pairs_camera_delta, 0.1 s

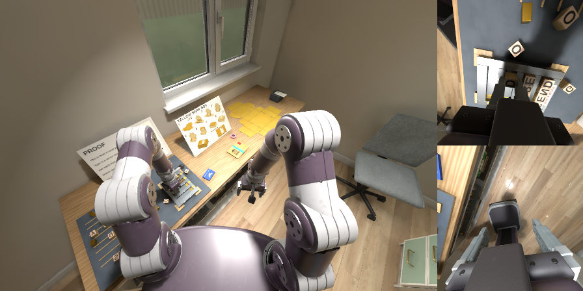R 147 229 702, 0 67 74, 100 6 -5, 94. L -246 254 828, 0 68 74, -72 -51 47, 24. Base. Camera 854, 0 -67 -74

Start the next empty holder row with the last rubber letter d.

R: position x=+0 y=+0 z=+0 | L: position x=-1 y=+3 z=+3 grip=-12 | base forward=+0 left=+0 turn_left=+0.0
